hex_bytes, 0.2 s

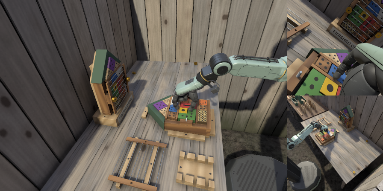R 143 541 609, -2 100 1, -96 -2 29, 26, tips 20 25 148, 20 88 150, 8 54 75, -13 51 67. Base. Camera 637, -6 59 80, 99 10 0

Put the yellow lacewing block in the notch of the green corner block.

800800800800800800BF88027F280A7FF7F4800800800800800800800800800800
